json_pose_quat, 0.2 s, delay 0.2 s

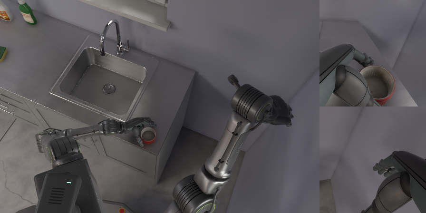R 701 24 1712, 0 0 -100, 100 0 0, 114, tips 18 -13 147, 25 124 148, 5 125 149, -15 125 145, -33 123 122. L 465 389 944, 44 -52 -73, -77 -64 0, 114, tips 18 12 147, 28 -122 149, 8 -123 149, -12 -48 79, -25 -46 70. Camera 237 -224 2580, 19 41 -89, 93 -37 3
{"right": {"position": [0.701, 0.024, 1.712], "rotation": [0.000, -0.707, -0.707, 0.002], "gripper": 0.114, "thumb": [0.018, -0.013, 0.147], "index": [0.025, 0.124, 0.148], "middle": [0.005, 0.125, 0.149], "ring": [-0.015, 0.125, 0.145], "little": [-0.033, 0.123, 0.122]}, "left": {"position": [0.465, 0.389, 0.944], "rotation": [0.153, 0.844, -0.394, 0.331], "gripper": 0.114, "thumb": [0.018, 0.012, 0.147], "index": [0.028, -0.122, 0.149], "middle": [0.008, -0.123, 0.149], "ring": [-0.012, -0.048, 0.079], "little": [-0.025, -0.046, 0.070]}}

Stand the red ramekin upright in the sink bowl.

{"right": {"position": [0.700, 0.024, 1.712], "rotation": [0.000, -0.707, -0.707, 0.001]}, "left": {"position": [0.464, 0.389, 0.944], "gripper": 0.101, "thumb": [0.018, 0.003, 0.148], "index": [0.028, -0.118, 0.149], "middle": [0.008, -0.119, 0.149]}}
